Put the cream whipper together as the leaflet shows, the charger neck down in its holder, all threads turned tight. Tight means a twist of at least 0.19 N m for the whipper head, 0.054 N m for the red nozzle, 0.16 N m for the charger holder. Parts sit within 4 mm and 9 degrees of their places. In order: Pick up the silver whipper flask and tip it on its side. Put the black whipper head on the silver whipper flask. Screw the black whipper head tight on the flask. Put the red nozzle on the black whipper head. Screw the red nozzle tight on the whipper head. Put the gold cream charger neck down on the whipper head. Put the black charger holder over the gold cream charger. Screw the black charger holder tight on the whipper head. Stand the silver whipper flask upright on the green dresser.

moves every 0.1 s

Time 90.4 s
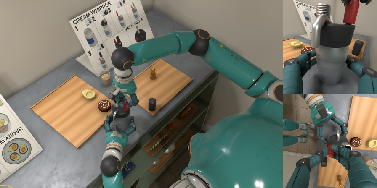C551 R488694394500600500418500557005t500488645i512509646m488510647e554648427 L480724396510520598600500490065t500544645i512462646m488462646e494744274

R499500499500536500500
R499500499500548500500
R499500499499553500500t500509496
R499500500499554500500t500511496i500492497m500490496e502491498
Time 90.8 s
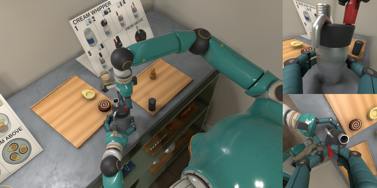C551 R488694394500600500475500597005t500488645i512509646m488510647e554646427 L480724396510520598600500490065t500544645i512462646m488462646e494744274

R499500500500554500500t500512495i500491497m500489496
R499500500500554500500i500490496m500489495
R499500500500554501500t500512494
R499500501500554501500
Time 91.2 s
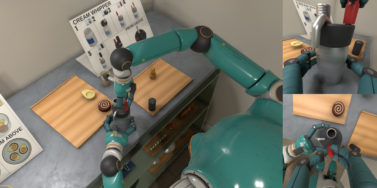C551 R487694394500600500544500590004t500488645i512509647m488510647e555642425 L480724396510520598600500490065t500544645i512462646m488462646e494744274

R499500501499555500500
R499500501499555500500
R500500501500555500500
R500500501500554501500e502488496
